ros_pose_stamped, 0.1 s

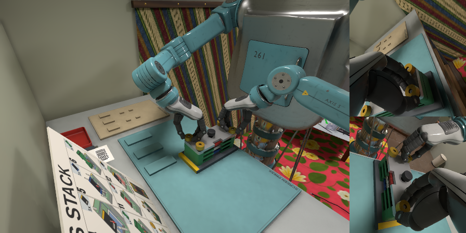R 457 -25 98, 0 0 -100, -76 65 0, 18, tips 16 32 123, 23 65 124, 6 64 124. L 312 29 98, 0 0 -100, -30 96 0, 18, tips 14 -31 123, 24 -63 124, 6 -63 124. Base. Camera 752 323 443, -49 -70 -52, -82 57 0
right_pose: {position: {x: 0.4566, y: -0.0248, z: 0.0977}, orientation: {x: -0.419, y: 0.908, z: 0.000, w: 0.003}}
right_gripper: {position: 0.0180}
right_thumb: {thumb_x: 0.0162, thumb_y: 0.0316, thumb_z: 0.1233}
right_index: {index_x: 0.0234, index_y: 0.0651, index_z: 0.1245}
right_middle: {middle_x: 0.0059, middle_y: 0.0640, middle_z: 0.1239}
left_pose: {position: {x: 0.3121, y: 0.0294, z: 0.0982}, orientation: {x: -0.149, y: 0.989, z: -0.001, w: 0.001}}
left_gripper: {position: 0.0177}
left_thumb: {thumb_x: 0.0145, thumb_y: -0.0305, thumb_z: 0.1234}
left_index: {index_x: 0.0235, index_y: -0.0631, index_z: 0.1244}
left_middle: {middle_x: 0.0059, middle_y: -0.0634, middle_z: 0.1242}
base: {forward: 0.0000, left: 0.0000, turn_left: 0.000}

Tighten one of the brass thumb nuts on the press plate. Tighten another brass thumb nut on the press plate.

right_pose: {position: {x: 0.4546, y: -0.0251, z: 0.0977}, orientation: {x: -0.195, y: 0.981, z: 0.000, w: 0.003}}
right_gripper: {position: 0.0022}
right_thumb: {thumb_x: 0.0172, thumb_y: 0.0556, thumb_z: 0.1143}
right_index: {index_x: 0.0224, index_y: 0.0542, index_z: 0.1215}
right_middle: {middle_x: 0.0061, middle_y: 0.0549, middle_z: 0.1198}
left_pose: {position: {x: 0.3122, y: 0.0286, z: 0.0982}, orientation: {x: 0.081, y: 0.997, z: 0.003, w: 0.001}}
left_gripper: {position: 0.0027}
left_thumb: {thumb_x: 0.0182, thumb_y: -0.0533, thumb_z: 0.1158}
left_index: {index_x: 0.0219, index_y: -0.0536, index_z: 0.1209}
left_middle: {middle_x: 0.0055, middle_y: -0.0537, middle_z: 0.1198}
